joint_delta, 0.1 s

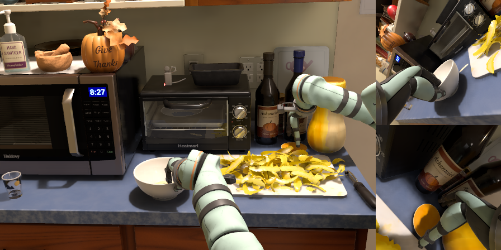R joints -40 69 76 121 114 -140 131, 256 -617 43, -1 4 -100, 7 -100 -4, 81, tips 12 -10 103, 18 89 104, 3 89 105. L joints 105 5 -59 59 72 -46 32, 580 -290 58, 22 -38 -90, -45 78 -44, 1, tips 12 -36 104, 17 -49 105, 3 -50 106. Torso joints 136. Camera 461 574 541, 9 -93 -35, -100 -8 -4

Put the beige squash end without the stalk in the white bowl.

R516489477502474511486500t500501500i500500500m500501500 L500500500500500500500499t500497499i501502499m500502499
